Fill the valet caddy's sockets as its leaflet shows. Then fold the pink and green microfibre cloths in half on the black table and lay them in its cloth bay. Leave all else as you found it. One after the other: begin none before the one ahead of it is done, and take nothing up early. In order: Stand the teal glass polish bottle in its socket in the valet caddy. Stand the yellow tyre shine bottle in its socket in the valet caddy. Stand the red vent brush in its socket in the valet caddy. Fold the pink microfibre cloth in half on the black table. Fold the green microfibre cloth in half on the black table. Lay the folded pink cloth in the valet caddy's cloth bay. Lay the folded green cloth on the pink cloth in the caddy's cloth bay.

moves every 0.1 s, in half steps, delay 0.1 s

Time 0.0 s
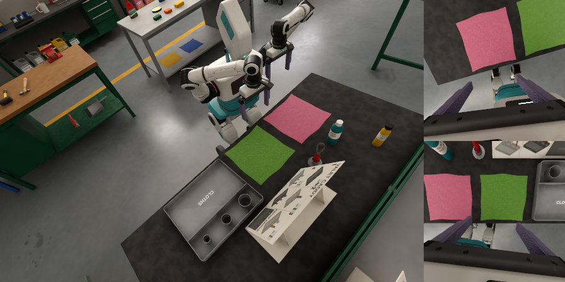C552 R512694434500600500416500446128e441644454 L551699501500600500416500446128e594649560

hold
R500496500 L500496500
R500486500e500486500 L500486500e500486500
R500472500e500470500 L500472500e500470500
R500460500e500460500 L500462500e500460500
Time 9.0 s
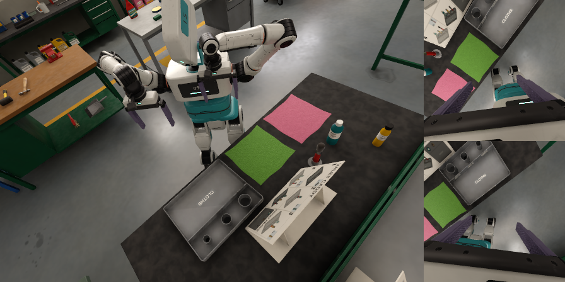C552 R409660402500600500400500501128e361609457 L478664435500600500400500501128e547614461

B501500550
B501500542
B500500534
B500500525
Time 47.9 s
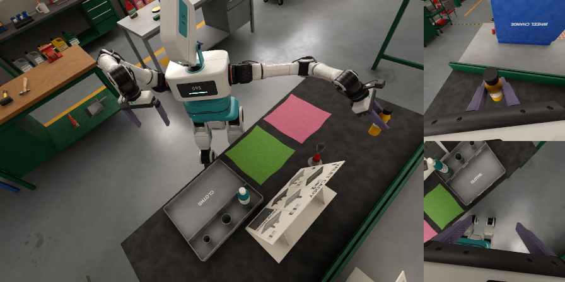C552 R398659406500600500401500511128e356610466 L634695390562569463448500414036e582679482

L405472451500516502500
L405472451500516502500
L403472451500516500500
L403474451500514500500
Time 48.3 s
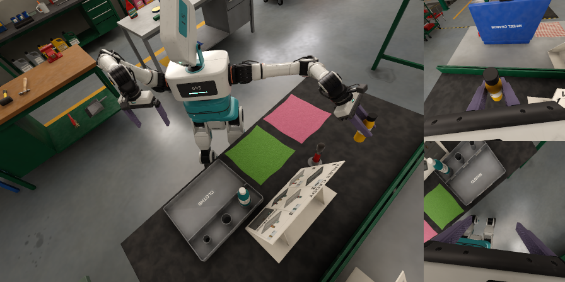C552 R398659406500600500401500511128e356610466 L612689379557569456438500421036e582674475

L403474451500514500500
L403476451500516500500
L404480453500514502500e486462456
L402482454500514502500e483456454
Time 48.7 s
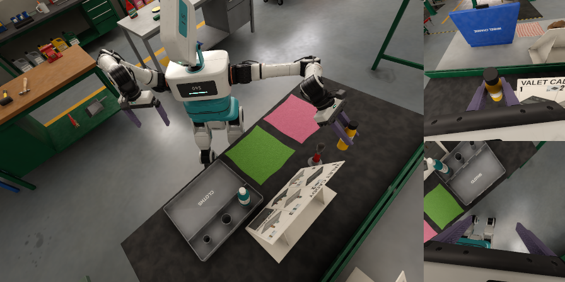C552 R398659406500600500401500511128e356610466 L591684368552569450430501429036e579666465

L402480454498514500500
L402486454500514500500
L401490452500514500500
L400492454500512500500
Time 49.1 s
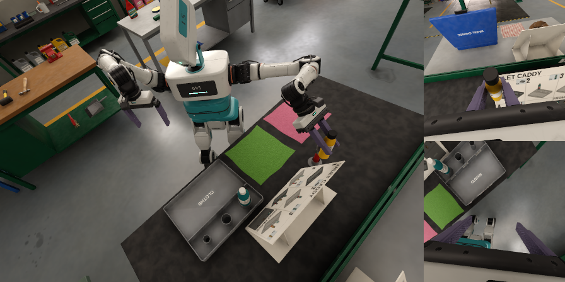C552 R398659406500600500401500511128e356610466 L571681359547569445424500435036e576660457

L400494454498512500500
L400498454498512500500
L400502456500512500500
L400504456500512502500e451472448
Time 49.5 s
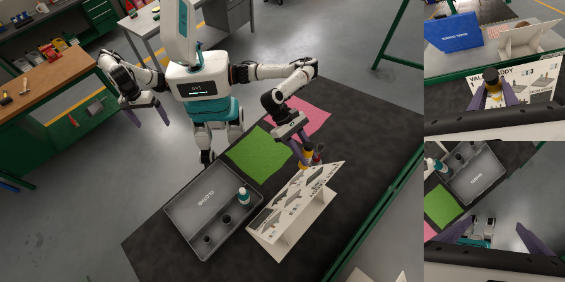C552 R398659406500600500401500511128e356610466 L546680348541569441418500443036e565651441

L400510456500510502500e448474449
L400514458500510500500e443482448
L401520460500510500500e439490448
L401524460498508500500e436492451
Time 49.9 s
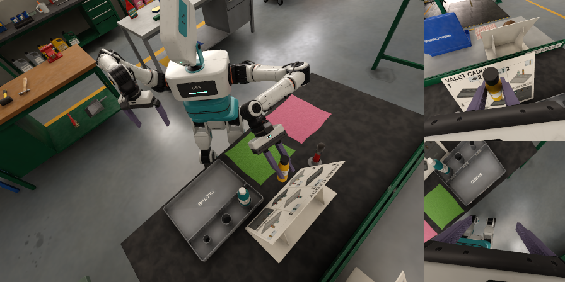C552 R398660406500600500401500511128e356610466 L524683338537570438414501449036e551647429

L403530461498506500500e434500452
L405534463498506500500e432506454
L406540465500506500500
L409546469500504500500
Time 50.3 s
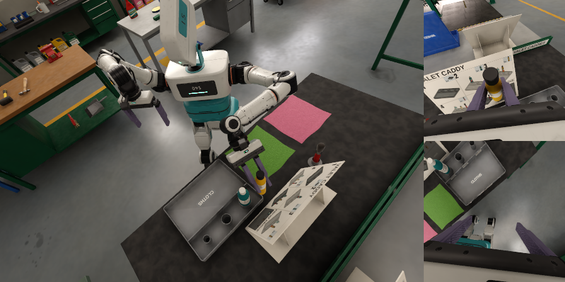C552 R398659406500600500401500511128e356609466 L502690330534569436412500453036e535648419

L413554470
L415560471
L420564475
L423568478
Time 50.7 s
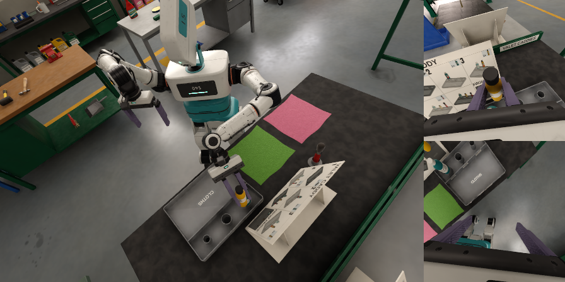C552 R398659406500600500401500511128e356609466 L485701324533570436411500454036e522652413

L431570481498498500500
L442566485
L455556488500498500500
L466544492500498500500
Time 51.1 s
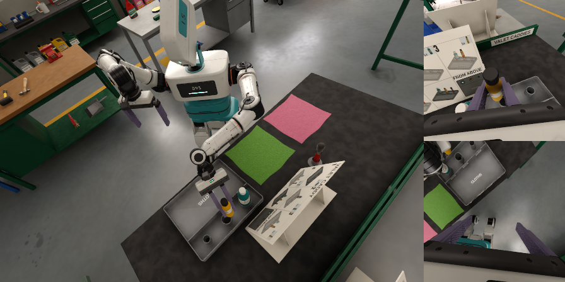C552 R398660406500600500401500511128e356609466 L470716319534569436412500453036e505661409

L479530496500498502500
L491512498
hold
hold
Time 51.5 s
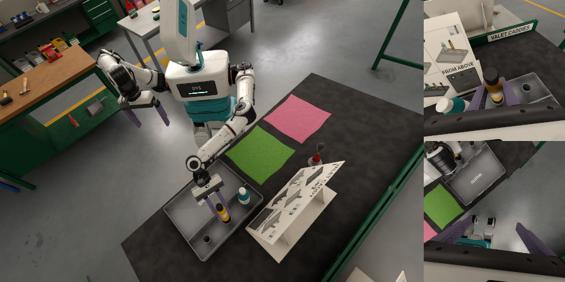C552 R398659406500600500401500511128e356609466 L465723318535570437413500451036e498666408

hold
hold
L502518502
L502540502
L502550502
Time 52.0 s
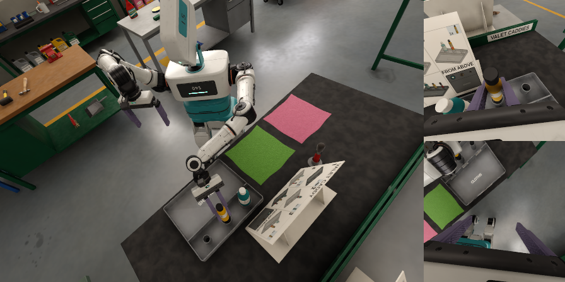C552 R398659406500600500401500511128e356609466 L465724318535570437413500451036e498666408

L500548502
L500544500
L500544500
L500538500
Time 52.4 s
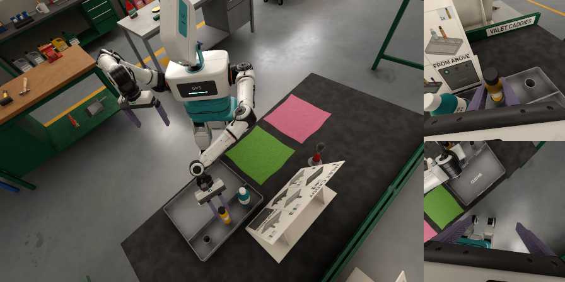C552 R398659406500600500401500511128e356609466 L465736318535570437413500452036e497673408

L500530500
L500516500
hold
hold
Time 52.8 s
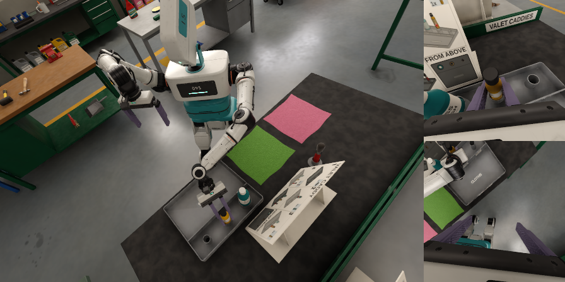C552 R398659406500600500401500511128e356609466 L465742318535569437413500452036e496675408

R500500500500500500460 L500502500500500500530
R500500500500500500460
R500500500500500500460
R500500500500500500460
R500500500500500500462
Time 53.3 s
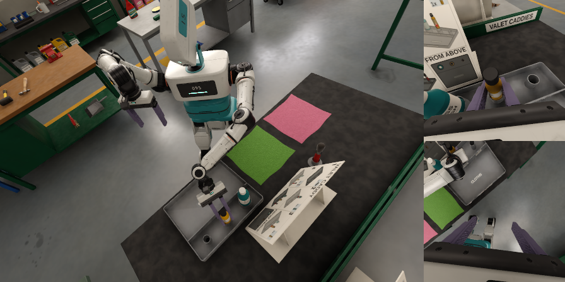C552 R398659406500600500401500511088e356609466 L465742318535569437413500452053e496675408

L500500500
hold
hold
L498496502
L489482518
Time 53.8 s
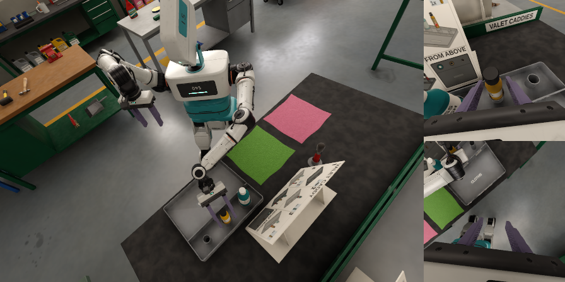C552 R398659406500600500401500511065e356609466 L465742318535570437413500452066e496675408

L478464537
R500500500 L470448557
R498502498498498500500 L467440571
R491510498494492501500e478510502 L480448589507494503500
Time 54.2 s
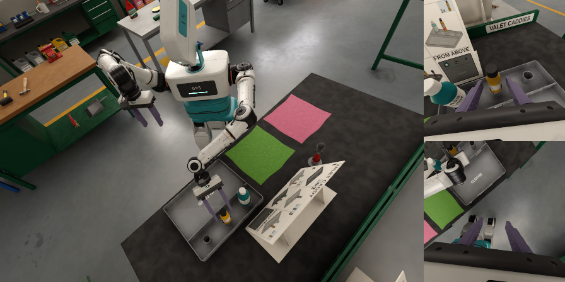C552 R398660406500600500401500511065e356610466 L460733328534569437412500452066e500667408

R485518497488486500500e458518506 L499464602511490506500
R478528494482480499500e446522516 L520484606516486509500
R476532492478474500500e437530520 L537500607521484512500
R478534490475472499500e430540517 L544508606521482514500
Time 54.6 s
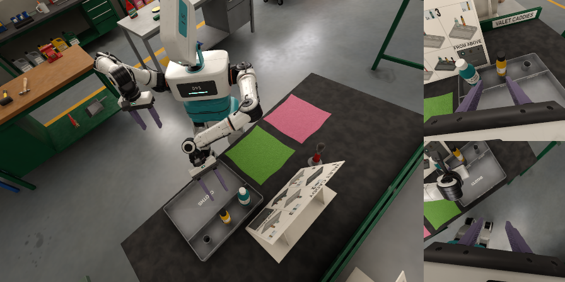C552 R394664405500599489400500499065e345615469 L461727350535576446416499445066e510661409

R477536488475474497500 L550514602521482514500
R479538486475474495500 L555516597521480514500
R484538481473476495500 L559516595521480514500
R487542476472476493500 L563518588519478517500
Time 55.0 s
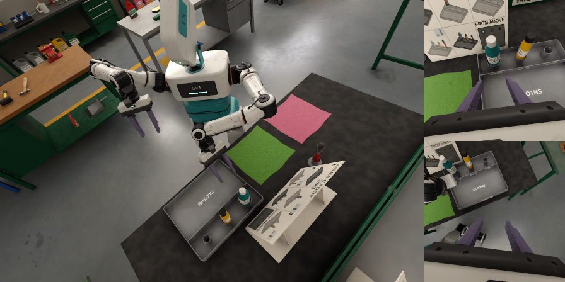C552 R389673402507595470402500478065e330624474 L472729372531587462424498435066e527662412

R489544472474478493500 L569520583519478517500
R494548467474478491500 L571520576520476519500
R499550464471480489500 L577520571518476519500
R504552456471482487500e461558520 L583522562516474519500
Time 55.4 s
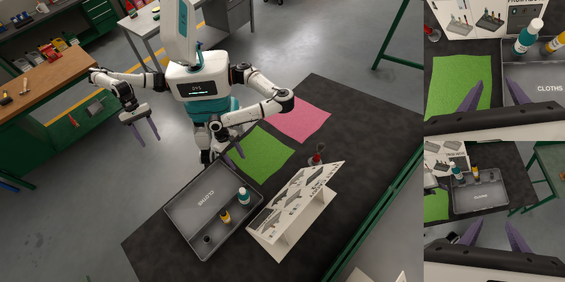C552 R388681396518587455407500463065e322634477 L485732388525594476434498424066e542665418

R507552452471482485500e468558514 L587522553516474519500
R512556445470484483500e475556507 L592522544514474520500
R515558440470488481500 L596524535512474520500
R519556437472490483500 L596522522510474519500
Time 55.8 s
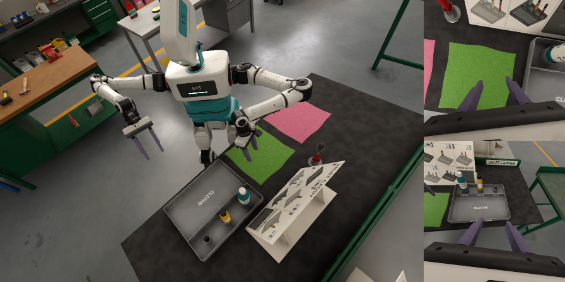C552 R389693385534572440413500451065e315647480 L505737400513599490451498413066e565670436

R519552439475492484500 L590520511507476515500
R515540450479496488500 L571516507506480511500
R512530465486498490500 L551510502503486507500
R507514482 L526506499
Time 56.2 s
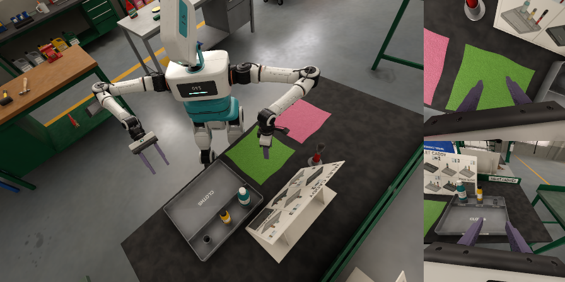C552 R394705372546554430417500445065e314656474 L525742403501600498468498405066e578673459

R501504494498500498500 L508502499500498500500
L500500500
hold
hold
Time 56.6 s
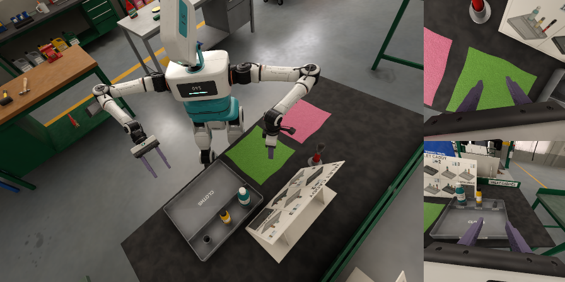C552 R394707370547552429417500445065e314657474 L527742403500600498470498405066e578673460

B500500505
B500500514
B500500523
R502500500 L502500502 B500500532
